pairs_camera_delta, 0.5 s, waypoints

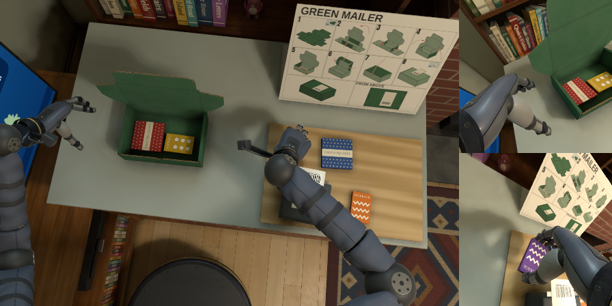R 150 -12 1002, 0 23 97, 48 -85 21, 79, tips 15 3 125, 21 97 126, 4 97 125, -12 97 122, -27 95 107. L -388 -70 971, 34 28 90, -18 95 -23, 93, tips 15 8 124, 21 -98 126, 4 -102 126, -12 -103 122, -28 -100 105. Base. Camera 1214, 0 -24 -97

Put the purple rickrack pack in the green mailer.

R: position x=-101 y=-16 z=-44 rotation rx=-0.2 ry=-3.7 rz=-15.2 grip=-15 thumb thumb_x=+0 thumb_y=+18 thumb_z=+0 index index_x=+0 index_y=-7 index_z=+2 middle middle_x=+0 middle_y=-7 middle_z=+0 ring ring_x=+0 ring_y=-3 ring_z=+0 little little_x=+0 little_y=+1 little_z=+0 | L: position x=+0 y=+0 z=+0 grip=+1 thumb thumb_x=+0 thumb_y=+0 thumb_z=+1 index index_x=+0 index_y=-4 index_z=-1 middle middle_x=+0 middle_y=+0 middle_z=+0 ring ring_x=+0 ring_y=+0 ring_z=+0 little little_x=+0 little_y=-1 little_z=-1 | base forward=+0 left=+0 turn_left=+0.0
